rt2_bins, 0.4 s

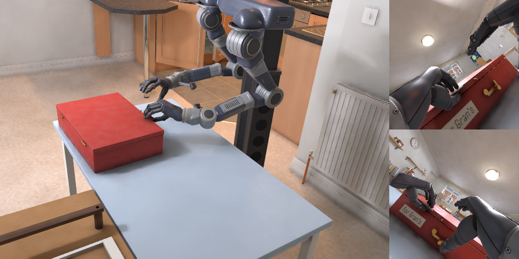R 382 -1 126, 63 51 -58, 45 37 82, 96, tips 15 -12 123, 21 106 124, 4 106 125, -13 107 122, -28 105 102. L 414 125 104, 79 -26 -56, -53 18 -83, 12, tips 15 -34 124, 21 -61 126, 4 -61 125, -12 -61 121, -27 -63 109. Base. Camera 639 1438 776, -27 -84 -48, -96 27 6

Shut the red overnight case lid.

0 128 128 128 128 128 128 0 128 128 128 128 128 128 128 128 128 128 128 128 128 128 128 128 128 128 127 128 128 210 129 133 129 128 129 128 128 128 128 128 128 128 128 128 128 128 128 128
